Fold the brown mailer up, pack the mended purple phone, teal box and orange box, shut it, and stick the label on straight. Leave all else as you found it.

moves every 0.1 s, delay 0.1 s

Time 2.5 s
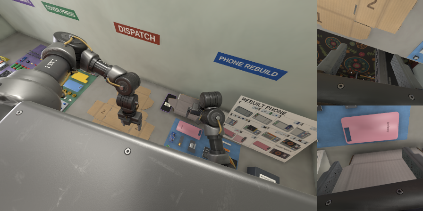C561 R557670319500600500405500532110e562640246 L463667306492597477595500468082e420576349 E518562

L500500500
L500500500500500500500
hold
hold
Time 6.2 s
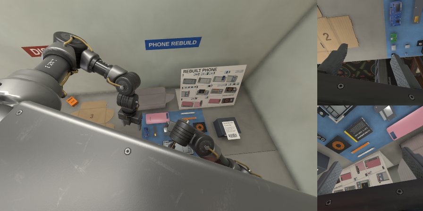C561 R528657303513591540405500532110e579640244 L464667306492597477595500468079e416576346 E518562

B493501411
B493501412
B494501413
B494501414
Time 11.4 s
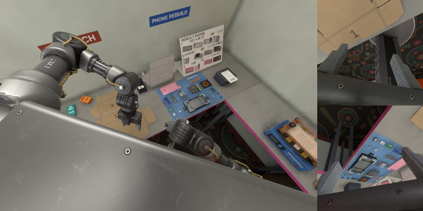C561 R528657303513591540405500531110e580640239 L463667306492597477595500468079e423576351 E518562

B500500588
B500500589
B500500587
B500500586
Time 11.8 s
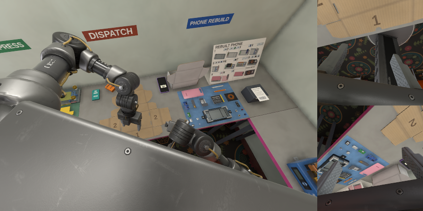C561 R528657303513591540405500531110e580640239 L463667306493597477595500469079e424576351 E518562

B500500584
B500500582
B500500578
B500500574
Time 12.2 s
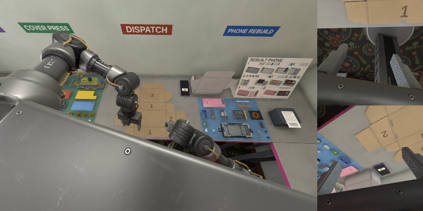C561 R528657303513591540405500531110e580640239 L463667306493597477595500469079e423576350 E518562

B500500569
B500500562
B500500556
B500500550
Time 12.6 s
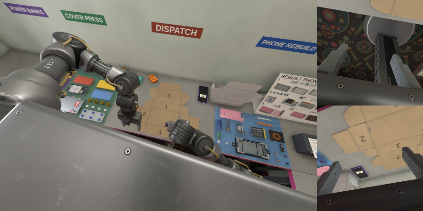C561 R528657303513591540405500531110e580640240 L463667306493597477595500469079e422576350 E518562

L501500500 B500500543
B500500535
R501500500 L501500501500501500500 B500500526
B500500519
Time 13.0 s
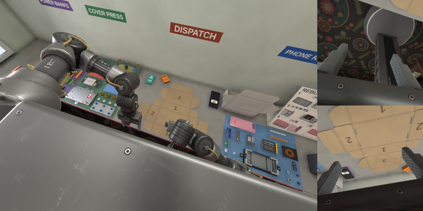C561 R528657303513591540405500531110e580640241 L463667306493597477595500469079e421576349 E518562

R501500499500501500500 L501499500 B500500511
R501500499 L501499500
hold
L501500500
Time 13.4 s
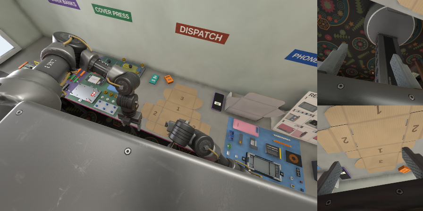C561 R528657303513591540405500532110e579640242 L463667306492597477595500468079e420576348 E518562

hold
hold
hold
E493500
E471498
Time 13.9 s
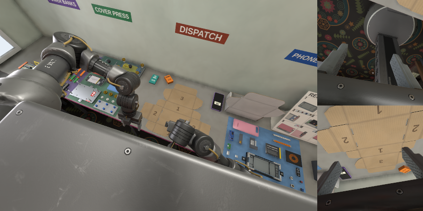C561 R528657303513591540405500532110e579640242 L463667306492597477595500468079e420576348 E518562

E442497
E418495
E414495
E433496
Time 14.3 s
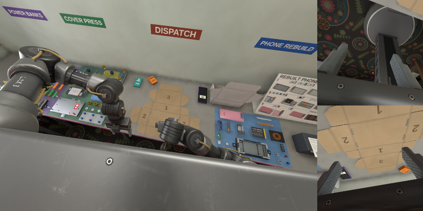C561 R512658307504591542400500509110e575640259 L448668296498597476600500491079e396576327 E505561

hold
hold
hold
hold
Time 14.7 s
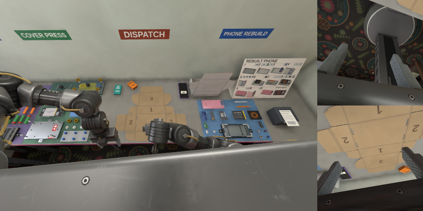C560 R499658308496591542400500491110e570640272 L438668285502597476600500509079e381576307 E495560

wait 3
R499499501500499500500
R495498503502496500500
R487496507505491501500
R477493511508484501500
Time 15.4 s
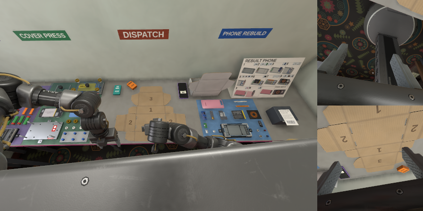C560 R497657309495590543401500488110e569640273 L438668285502597476600500509079e381576306 E494560

R468490515511477501500e496491526
R459487516514470500500e495487534
R453485516517463499500e495482540
R448485512519458498500e494478543
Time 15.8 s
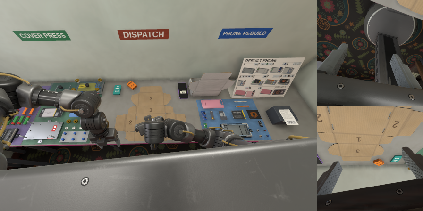C560 R484653314479582552410504457110e568637282 L438668285502597476600500509079e381576306 E494560

R447487507520453496500e494473547
R449490501522449492500e493468550
R456496495523446489500e493462551
R465504491523443485500e493457551
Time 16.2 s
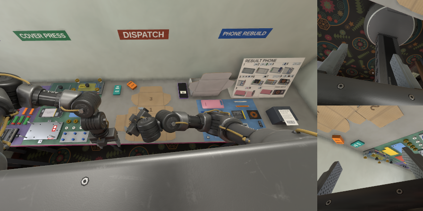C560 R465649316452571551452527417110e565627300 L438668285502597476600500509079e381576306 E494560

R479513490522442482500e494452549
R494521492520443479500e494447546
R512526497518446476500e495443544
R528528505515449474500e495439540
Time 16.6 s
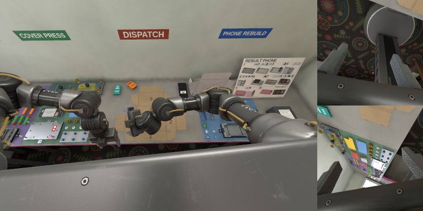C560 R458654313438573529527554421110e562609319 L438668285502597476600500509079e381576306 E494560

R543527514513453472500e495438535
R554523523510458471500e495437530
R561515528507464471500e495440524
R565507532504469472500e496442519
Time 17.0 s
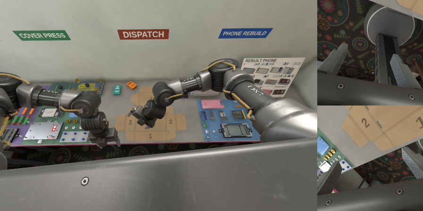C560 R474664319456589510582544463110e561587332 L438668285502597476600500509079e381576306 E494560

R564499532501475474500e496447514
R560493532500481477500e497453510
R553489528499485480500e497459507
R543488523499489484500e496470504
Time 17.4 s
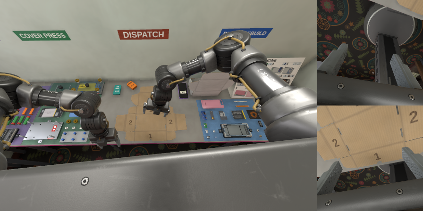C560 R497663331485599502599515492110e560567338 L438668285502597476600500509079e381576306 E494560

R532489517499493488500e497477502
R521493511499496492500e498486501
R510496505
hold
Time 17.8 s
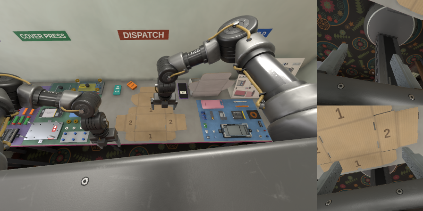C560 R509660337499600500600501501110e560557339 L438668285502597476600500509079e381577306 E494560

hold
R500500500
hold
L500499504501500500492
L501498518502501500500
L501496536503501500477
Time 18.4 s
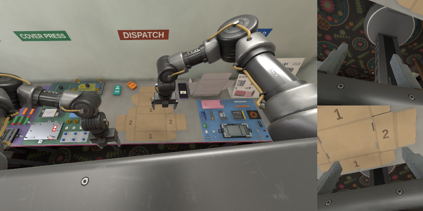C560 R509660337500600500600500501110e560557339 L438668285502597476600500509079e381576306 E494560

L502494555505502501500
L502493568506502501483
L502492574507502501500
L502492574507502500482
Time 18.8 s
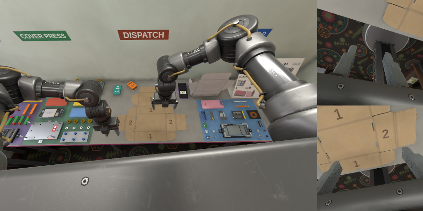C560 R509660337500600500600500501110e560557340 L438666304501598482600500507042e384572310 E494560

L502492573508502500500e518484515
L502491574508502500483e521483516
L502491575508503501500
L502491572508503501490
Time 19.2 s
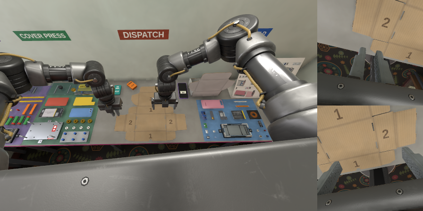C560 R509660337500600500600500501110e560557340 L439663332501600491600500504010e391565316 E494560

L502494560507502500500
L501495544505501500500
L500498522
L500499508
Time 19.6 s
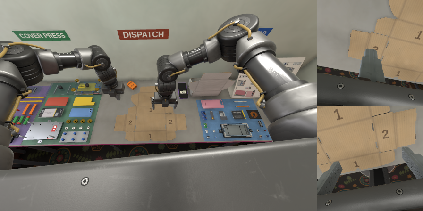C560 R509659337500600500600500501110e560556339 L440660355500600498600500502000e400562320 E494560

L500500500501500500500
hold
hold
R500503500 L500503500
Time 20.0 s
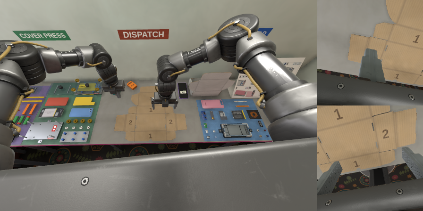C560 R509659337500600500600500501110e560556340 L440660357500600500600500501000e401562321 E494560

R500509500e498508500 L500509500e500508500
R500518500e498517500 L500518500e500517500
R500526500e499525500 L500526500e500525500
R500530500e499529500 L500531500e501529500
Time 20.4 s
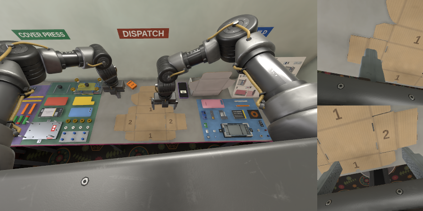C560 R509660337500600500600500501110e559557340 L440660357500600500600500501000e401562321 E494560

R500530500e499529500 L500531500e501529500
R501527500e499527500 L500528499e500527500
R500525500e500526500 L500525499e500525500
R500523499e500525500 L500523499e500524500
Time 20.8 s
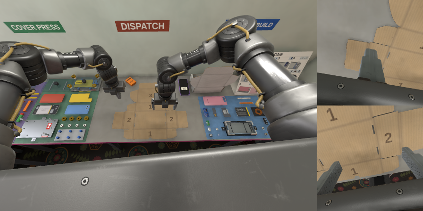C560 R509661337500600500600500501110e559557339 L440662357500600500600500501000e401563321 E494560

R500521499e500522500 L500521500e500522500
R500514500e500516500 L500514500e498517500
L500506500
hold
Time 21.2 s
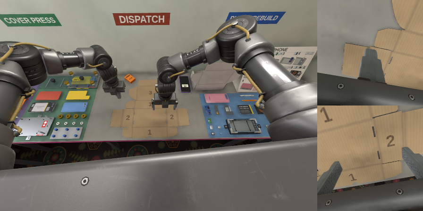C560 R509661337500600500600500501110e559557339 L440661357500600500600500501000e401563321 E494560

hold
hold
hold
R501512501 L500508500
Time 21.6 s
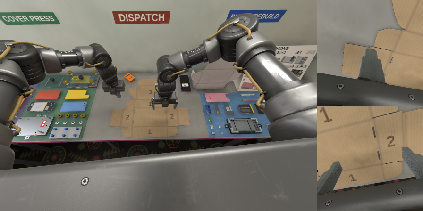C560 R509660337500600500600500501110e559556340 L440660357500600500600500501000e401562321 E494560

R501524501500500499500 L500517500
R501540500 L500528500
R500546501 L500534500
R500545500 L500538500
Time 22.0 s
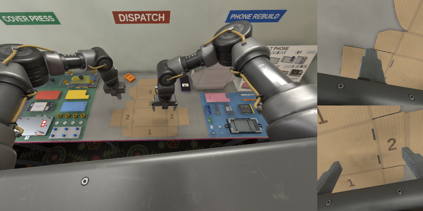C560 R509667337501600500600499501110e558562339 L440665357500600500600500501000e402566321 E494560

R500535500 L500537500
R501524500 L501532500
R500517500 L500525499501500500500
R500513500 L501516499
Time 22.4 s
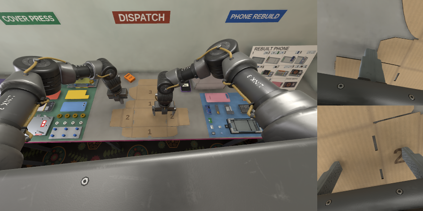C560 R509682337501600500600499501110e556573336 L440679357500600499600500501000e407575320 E494560

R500513499 L501511500
R500513499 L501508501
L501508501
hold
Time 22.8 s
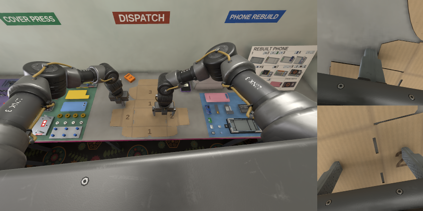C560 R509684339500600501600500501109e556575337 L440685358500600500600500501000e409579321 E494560

hold
R500514499 L503503502
R500515499 L506502502
L508501502
L509500502
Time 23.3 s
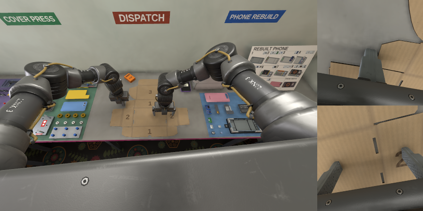C560 R509684339500600501600500501109e556575337 L441685358499600501600501501000e409579321 E494560

L506495502
L506489502
L510482502
L514479502
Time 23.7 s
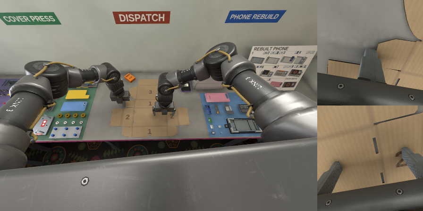C560 R509684339500600500600500501109e556575337 L442683358499600501600501502000e410578321 E494560

L521477502
R500515499 L529477502
L540482503
L549491503499501497500
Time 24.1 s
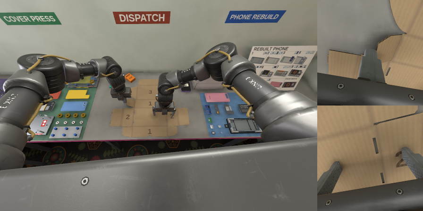C560 R509684339500600501600500501109e556575337 L447673358498600501600502502000e411572323 E494560

L549504503499500493500
L544514503500500487500
L533526503500500484500
R500515499 L523529501501499486500
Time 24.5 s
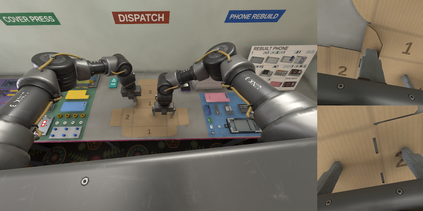C560 R508684338500600500600500501109e555575337 L464673358507600500600493501000e418574324 E494560

L506514494500492494500
L493493484499483503500e482496498
L482475470496472511500
L479469458495463514500
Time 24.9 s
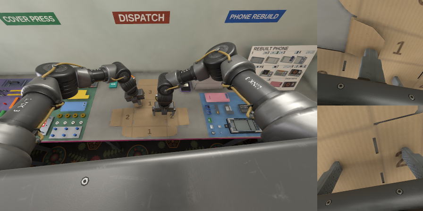C560 R509684338500600500600500501109e555575337 L469678355516599502598484511000e415580322 E494560

L485475449495456512500
L495486445497453507500e490501497
L503497440498451503500e498498500
L508502437498449501500e507490505
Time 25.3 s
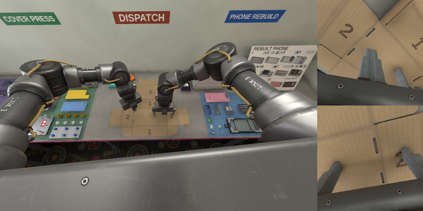C560 R509684339500600501600500501109e556575337 L464668337501600501580498560000e409577321 E494560

L514508438498452501500e521490509
L520513440499456501500e531504507
L528521445499464500500e539523501
L533527453499472500500e544527499
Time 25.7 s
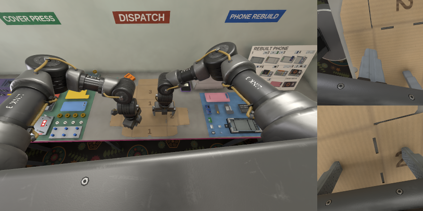C560 R509683339500600501600500501109e556575337 L469670313500600501529499596000e415575324 E494560

R500515499 L527531467499481500500e540525496
L518530481499489500500e526521494
L507522492499495500500
L502511499
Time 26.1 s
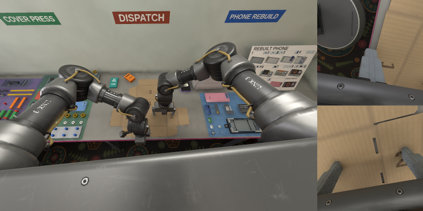C560 R509684339500600501600500501109e555575337 L479680298500600501501499600000e429585322 E494560

hold
hold
hold
hold
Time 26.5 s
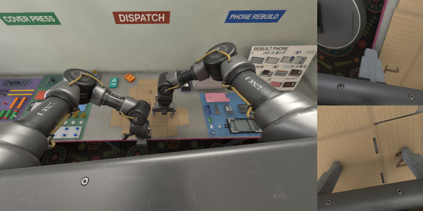C560 R509684339500600500600500501109e556575337 L480683297500600500499500600000e430587321 E494560

hold
L499501503
L499501504
hold
hold
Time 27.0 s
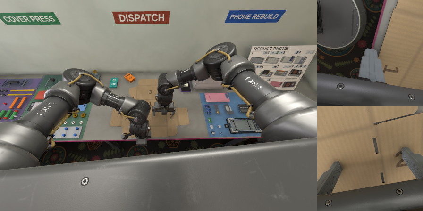C560 R509684339500600500600500501109e556575337 L480683297500600500499500600000e430587321 E494560

hold
L499504503
L499506504
L499507505
L499506505
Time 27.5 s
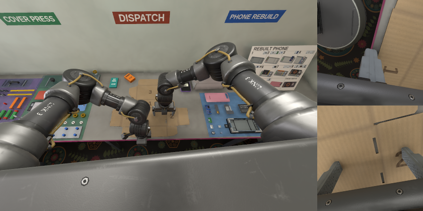C560 R509684339500600501600500501109e556575337 L479684298500600500499500600000e429588321 E494560

R500515497500499499500 L499504507
R500515496500498499500 L499504511
R500515495499497499500e500514496 L499503514
R500515494498496499500e502517495 L499501515
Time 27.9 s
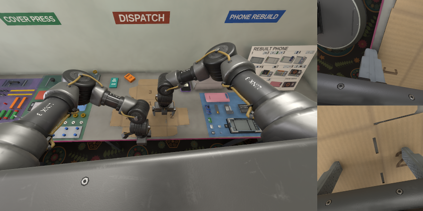C560 R509684339500600502600500501109e556575337 L479684299500600499500501600000e429588321 E494560

Re499514496 L499497513
L499491514
R501515493498496499500 L500483517
L500477520503499498500
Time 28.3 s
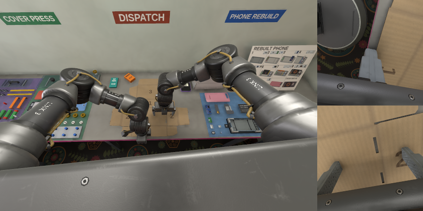C560 R509683339500600502600500502110e557576337 L479683300500600498500502600000e428586322 E494560

R501515494 L500474526503499492500
R501515495498498499500 L500473534503499485500
R500515496 L496476547503499483500
R500515497498499499500 L491484558503499486500e450482493
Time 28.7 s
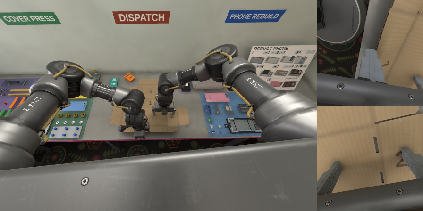C560 R509683339500600502600500502110e557577337 L479673305508600497500503600000e420580323 E494560

L486504563503499492500e468492493
R500515498498500499500 L485520557e485502495
L489519537
R500515499 L492510518
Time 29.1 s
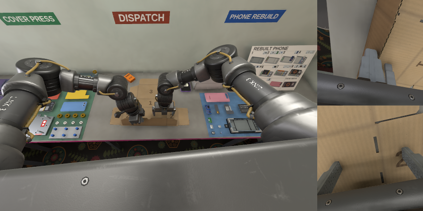C560 R509684338500600501600500501110e557577337 L476671324521598499499501600000e406576321 E494560

hold
hold
hold
L496502504
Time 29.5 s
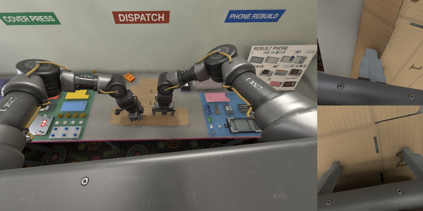C560 R509683339500600501600500501110e556577337 L474673328521598500499500600000e406576321 E494560

L489499496
L480496487500501501500
L467495475499502500500
L459495468498502500500
